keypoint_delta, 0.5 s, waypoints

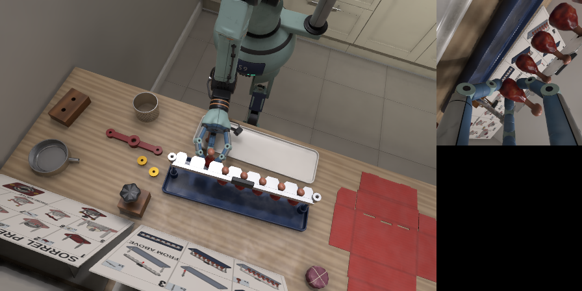R 47 829 374, -15 24 -96, 5 -97 -25, 29, tips 0 -22 145, 20 11 145, -19 11 145. Base. Camera 910, 8 89 45, 100 -9 0

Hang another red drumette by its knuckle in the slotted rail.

R493496478504499502501528505t500520490i473484482m527485483 B501500500
